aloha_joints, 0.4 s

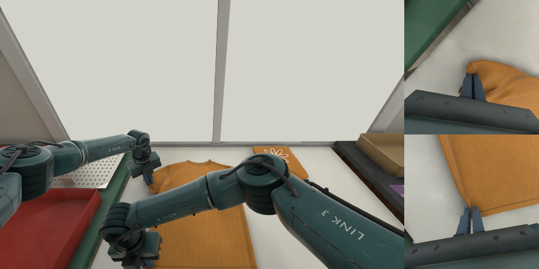R joints 75 -19 -112 73 -98 76 96, 313 149 794, 0 -10 -99, 0 -99 10, 6. L joints 78 21 -107 48 -83 66 63, 593 213 794, 0 -1 -100, 58 -81 1, 3. Torso joints 413. Base. Head 0 35. Camera 117 0 1358, 82 0 -57, 0 -100 0
[1.360, 0.367, -1.875, 0.833, -1.456, 1.155, 1.095, 0.03, 1.315, -0.333, -1.960, 1.277, -1.715, 1.320, 1.681, 0.06, 0.413, 0.000, 0.000, 0.000, -0.001, 0.612]

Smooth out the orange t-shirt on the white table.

[1.371, 0.375, -1.881, 0.863, -1.468, 1.155, 1.099, 0.01, 1.318, -0.325, -1.959, 1.288, -1.717, 1.315, 1.683, 0.01, 0.412, 0.000, 0.000, 0.000, 0.000, 0.611]
